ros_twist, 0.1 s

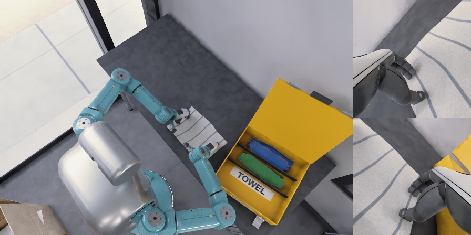R 510 -114 16, 0 0 -100, 100 2 0, 41, tips 15 18 124, 21 75 125, 4 75 125. L 511 120 15, 0 1 -100, -100 4 0, 42, tips 15 -18 124, 21 -75 125, 4 -75 125. Base. Camera 191 -317 1339, 21 33 -92, 78 -62 -4

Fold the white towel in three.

right_twist: {linear: {x: -0.015, y: -0.002, z: 0.000}, angular: {x: 0.00, y: 0.00, z: 0.00}}
right_gripper: {position: 0.031}
right_thumb: {thumb_x: 0.000, thumb_y: 0.000, thumb_z: 0.000}
right_index: {index_x: 0.000, index_y: 0.000, index_z: 0.000}
right_middle: {middle_x: 0.000, middle_y: 0.000, middle_z: 0.000}
left_twist: {linear: {x: -0.014, y: -0.003, z: 0.000}, angular: {x: 0.00, y: 0.00, z: 0.00}}
left_gripper: {position: 0.033}
left_thumb: {thumb_x: 0.000, thumb_y: 0.000, thumb_z: 0.000}
left_index: {index_x: 0.000, index_y: 0.000, index_z: 0.000}
left_middle: {middle_x: 0.000, middle_y: 0.000, middle_z: 0.000}
cmd_vel: {linear: {x: 0.000, y: 0.000}, angular: {z: 0.00}}
